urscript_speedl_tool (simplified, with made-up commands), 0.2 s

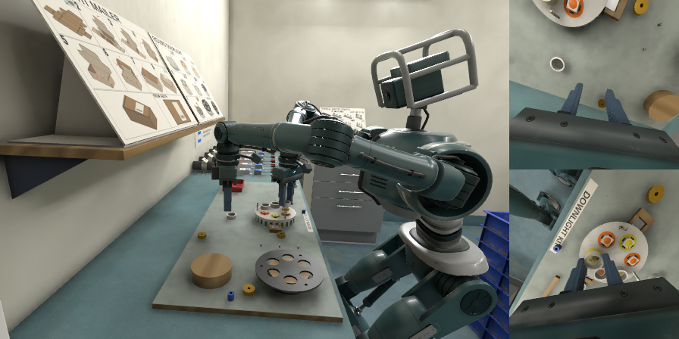R 116 321 838, -1 100 0, -69 0 -73, 31. L -70 293 727, 0 100 -1, 11 -1 -99, 42. Base. Camera 392, 1 25 97, 100 -3 0

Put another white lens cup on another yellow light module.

right: speedl(in_tool([0.001, 0.002, 0.012, 0.00, 0.00, 0.00]), a=5)
right: rq_move(193)
left: speedl(in_tool([0.000, 0.000, 0.000, 0.00, 0.00, 0.00]), a=5)
left: rq_move(159)
set_base([0.000, 0.000, 0.00])
